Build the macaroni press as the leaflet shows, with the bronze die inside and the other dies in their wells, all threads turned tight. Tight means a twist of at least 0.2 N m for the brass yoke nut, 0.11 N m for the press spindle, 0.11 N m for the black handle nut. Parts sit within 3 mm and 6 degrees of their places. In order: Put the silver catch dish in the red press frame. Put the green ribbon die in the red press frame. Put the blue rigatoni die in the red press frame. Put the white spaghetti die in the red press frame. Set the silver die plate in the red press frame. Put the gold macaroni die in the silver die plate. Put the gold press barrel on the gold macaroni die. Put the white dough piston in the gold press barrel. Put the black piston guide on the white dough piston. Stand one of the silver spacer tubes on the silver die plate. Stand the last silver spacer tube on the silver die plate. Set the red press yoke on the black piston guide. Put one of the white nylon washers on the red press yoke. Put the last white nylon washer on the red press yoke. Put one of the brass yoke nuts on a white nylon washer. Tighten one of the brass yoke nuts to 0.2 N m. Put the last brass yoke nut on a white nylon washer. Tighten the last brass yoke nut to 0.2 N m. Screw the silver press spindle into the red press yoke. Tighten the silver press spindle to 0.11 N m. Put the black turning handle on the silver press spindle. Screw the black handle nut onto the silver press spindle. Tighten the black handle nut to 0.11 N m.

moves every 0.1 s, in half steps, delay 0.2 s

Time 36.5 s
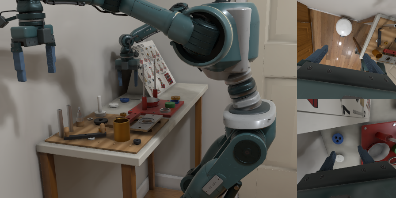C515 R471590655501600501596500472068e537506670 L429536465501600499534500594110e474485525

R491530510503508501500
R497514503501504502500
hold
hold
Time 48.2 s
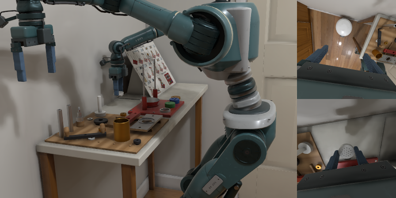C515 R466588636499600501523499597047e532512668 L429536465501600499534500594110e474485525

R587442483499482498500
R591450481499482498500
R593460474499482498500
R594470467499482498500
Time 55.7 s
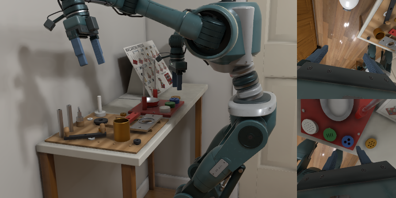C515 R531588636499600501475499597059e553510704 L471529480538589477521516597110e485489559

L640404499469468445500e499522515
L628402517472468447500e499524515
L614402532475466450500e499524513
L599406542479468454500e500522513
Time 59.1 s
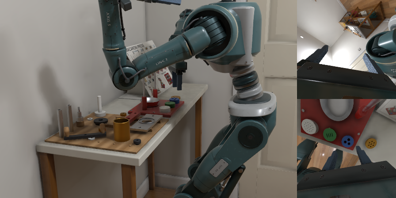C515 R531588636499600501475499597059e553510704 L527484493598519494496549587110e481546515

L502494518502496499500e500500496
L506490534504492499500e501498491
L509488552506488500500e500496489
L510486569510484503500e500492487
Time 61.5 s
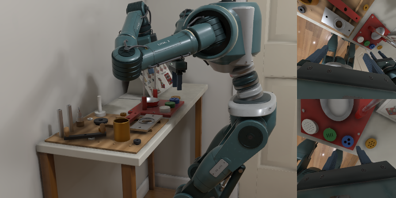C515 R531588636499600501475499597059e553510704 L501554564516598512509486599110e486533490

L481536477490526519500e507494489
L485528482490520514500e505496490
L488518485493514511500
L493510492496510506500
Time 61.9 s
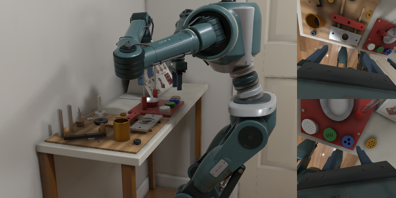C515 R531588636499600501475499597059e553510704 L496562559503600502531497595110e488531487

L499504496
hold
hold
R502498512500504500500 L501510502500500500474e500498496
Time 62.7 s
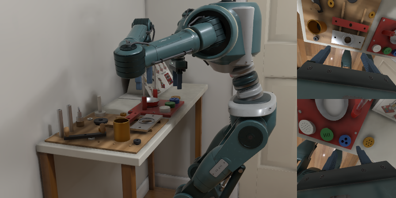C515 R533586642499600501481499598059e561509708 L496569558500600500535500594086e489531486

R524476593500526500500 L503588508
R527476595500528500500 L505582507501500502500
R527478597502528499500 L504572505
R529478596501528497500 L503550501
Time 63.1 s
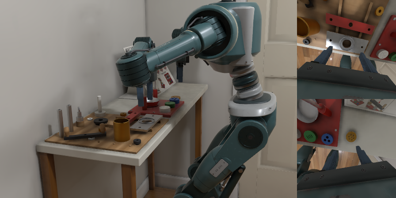C515 R538581662499600500501500600059e590511714 L496588560500600500534500594084e491539485

R529476596501528497500 L500528500
R528476588502526499500 L500512500
R526480576502522499500
R518486555502516499500 L500500500
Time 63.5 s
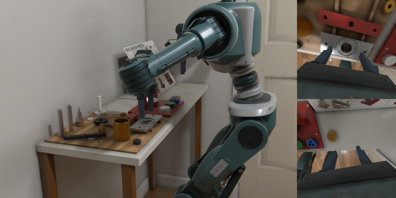C515 R544576683500600500522500598059e614517711 L497595560499600500534500594084e493542485

R511492534502510499500
R504496516
hold
hold
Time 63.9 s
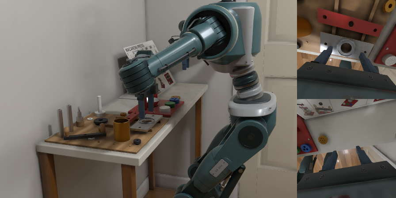C515 R547574691501600501530499595059e620519708 L497595560499600500535500594084e493542485

R500500500
hold
L500502500
L500508500
L498516501498500501500
L498524501
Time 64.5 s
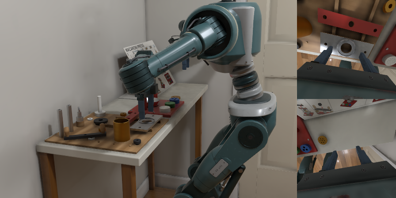C515 R547574691501600501530499595059e620519709 L497596560499600500534500594084e493542485

L500526500500498500500
L500520500
L500510500
hold
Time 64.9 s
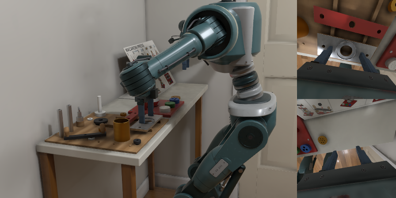C515 R547574691501600501530499595059e620519709 L497601560499600499534501594084e493544485

L500502500500500500460
L500502500500500500460
L500502500500500500460
L500500500500500500460
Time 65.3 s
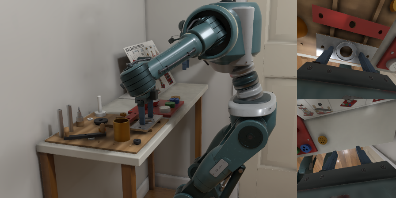C515 R547574691501600501530499595059e620519709 L497602560499600499534501594071e493544485

L500500500500500500490
L500500500500500500490
L500500500500500500490
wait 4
L500490500
L501478502
L503462514
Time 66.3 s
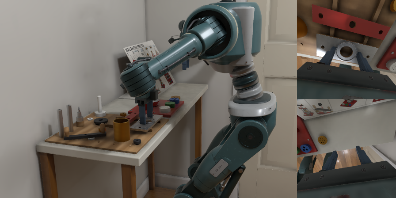C515 R547574691501600501530499595059e620519709 L497601560499600499534501594067e493544485

L509446529
L514428544
L518416553
L520412559e445456582
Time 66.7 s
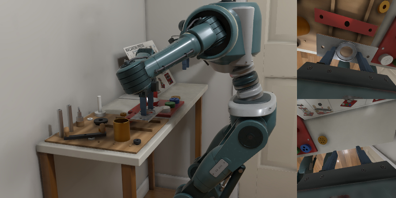C515 R547574691501600501530499595059e620519709 L498592564499600499533501594067e490543489

L520412565e442422585
L519414568e452404588
L519416570e465400583
Re502504499 L516420573e479418587
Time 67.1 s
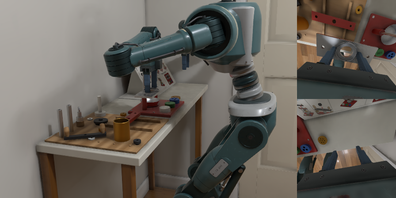C515 R547574691501600501530499595059e620519709 L502570580499600499533501594067e476528512

Re500504500 L514424578e490426587
L508432585e500428585
L502440591e507444587
L494452598e512466589
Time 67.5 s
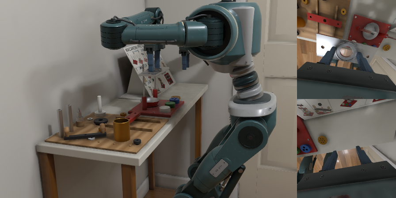C515 R547574691501600501530499595059e620520709 L505555595499600499533501594067e473515526

L486466601e517476587
L478486596
L474500586
L479510559
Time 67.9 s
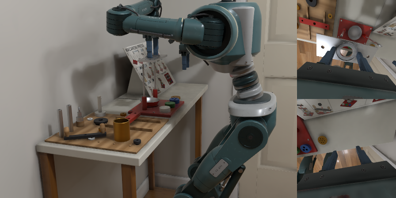C515 R547574691501600501530499595059e620520709 L503546619499600499533501594067e477505551

L486516531
L492512512
hold
hold
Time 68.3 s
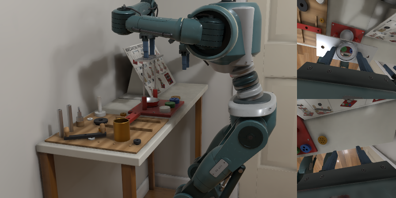C515 R547574691501600501530499595059e620520709 L499549628499600499533501594067e479506557

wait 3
L500500500
L497504499
L497510499
L500514500
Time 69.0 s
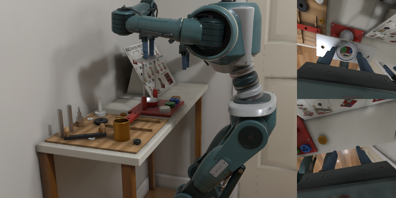C515 R547574691501600501530499595059e620520709 L499549628499600499533501594067e479506557

L500514500
L500512500
L500508500
hold
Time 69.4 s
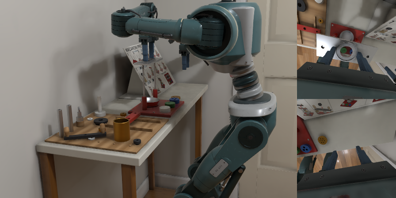C515 R547574691501600501530499595059e620520709 L499553628499600499533501594067e479508557

hold
hold
L499504498502502493500
L497510497503502486500
L496514500503500490500
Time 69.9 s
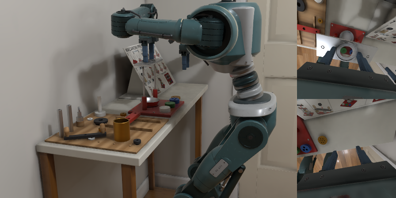C515 R547574691501600501530499595059e620520709 L499553628499600500534501594067e478509556

L497514499
L499514498
L499512498
hold
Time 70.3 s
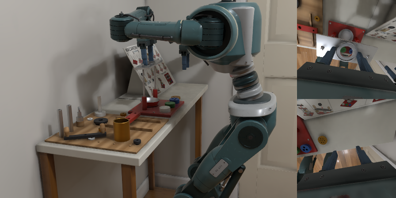C515 R547574691501600501530499595059e620520709 L499557628505600502534497594067e478512554

hold
hold
L500512500498500505500
L502528499497500510500
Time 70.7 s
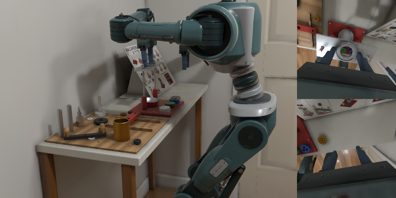C515 R547574691501600501530499595059e620520709 L499558628505600501534497594067e478512555

L503546501496500508500
L503560501498500505500
L503566501
L502568499
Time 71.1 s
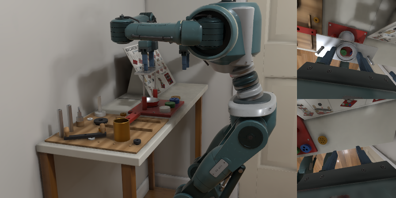C515 R547574691501600501530499595059e620520709 L499566628500600499534501594067e478516556

L500568500
L500566500
L500552500
L500532500
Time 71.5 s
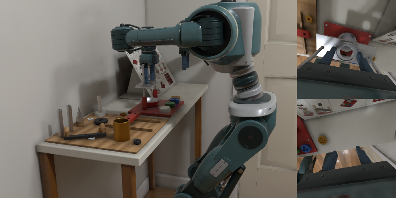C515 R547574691501600501530499595059e620520709 L499582628499600499534501594067e479524556

L500514500
L502504499
hold
hold
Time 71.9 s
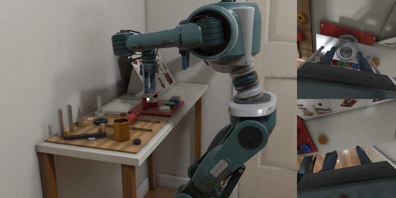C515 R547574691501600501530499595059e620520709 L499588628499600499534501594067e479526556

L500500500500500500512
hold
hold
hold
hold
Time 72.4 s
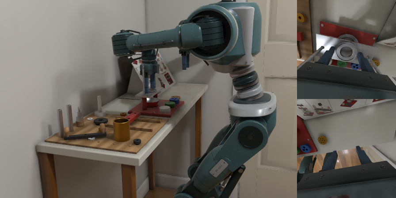C515 R547574691501600501530499595059e620520709 L499588628499600499534501594079e479526556

hold
R495506493500500500509 L500492500
R489512483 L502484499
R482522468 L511484496
R474534454 L526488488
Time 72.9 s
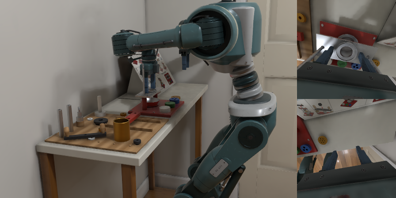C515 R547575690501600501530499595066e618519709 L499587628499600499534501594079e479525556

R468544442 L547490476
R465548434 L565488461
R464552432e403480515 L563488445500496500500
R466556436e396486508 L547488431499490498500
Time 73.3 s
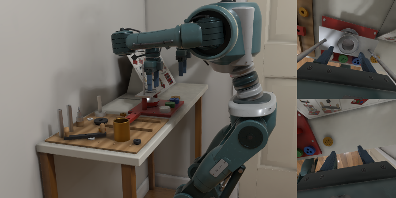C515 R540583679501600502530498595068e603515713 L507584624499600499534501594079e478524555

R470554447e410494504 L520490420499486498500
R475550456 L495490412500484500500
R483536472 L469492409500482500500
R493522486 L448494411497480499500
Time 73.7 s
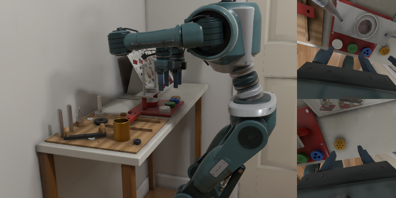C515 R533595666501600502530498595068e582514714 L515581608499600500527500596079e475523542

R496510495 L436494415497480499500
R499504498498500501500 L432492419500480500500
R500500500 L430490419500480500500
L430490421498480501500
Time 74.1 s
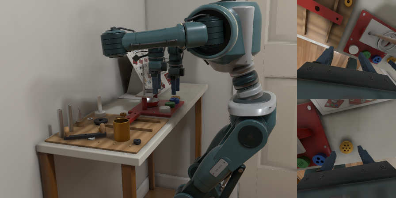C515 R532600663500600502530498595068e578515713 L505580591499600500514500599079e474522523

L432488419498480501500
L438486419500480500500
L450484418500482500500
L461484423498484501500
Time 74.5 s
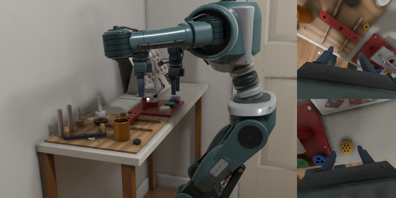C515 R531600663500600501530499595068e579515714 L488577570500600500496500600079e482519493

L477488444498490501500
L488492468500494500500
L494496485
hold
